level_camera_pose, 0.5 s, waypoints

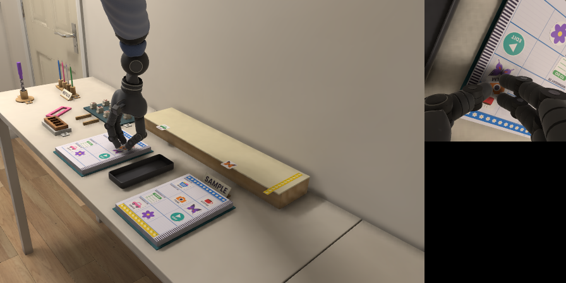R -243 541 1059, -17 98 7, -91 -18 37, 7, tips 0 -16 177, 15 14 179, -15 13 178. Camera 530, 2 44 90, 100 -5 0
R439635515483598507409482537007t500500500i500500500m500500500

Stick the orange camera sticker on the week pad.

R438636515483598506408482534007t500500499i500500499
